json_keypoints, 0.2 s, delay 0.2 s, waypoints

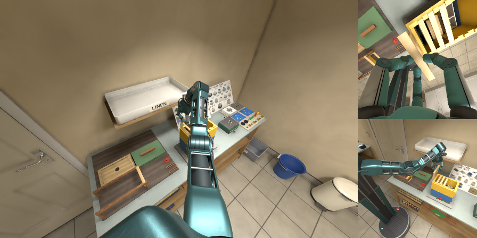R 426 484 1240, 5 0 -100, 50 -86 3, 20, tips 0 -17 150, 19 11 153, -14 8 150. Base. Head 55 42. Camera 80 69 1741, 43 61 -67, 82 -57 0
{"arm": {"points": [419.7, 484.0, 1359.5, 416.0, 501.0, 1239.2, 436.0, 466.6, 1240.2], "thumb": [0.0, -17.0, 150.3], "index": [18.7, 10.8, 152.7], "middle": [-13.9, 8.0, 150.3]}, "base": [0.0, 0.0, 0.000], "head": [0.959, 0.732]}

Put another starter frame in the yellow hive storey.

{"arm": {"points": [418.4, 484.0, 1360.0, 418.4, 494.9, 1239.8, 431.3, 472.8, 1240.5], "thumb": [0.0, -12.8, 148.5], "index": [5.7, 3.8, 146.2], "middle": [-7.0, 3.4, 146.6]}, "base": [97.8, -0.1, -0.003]}
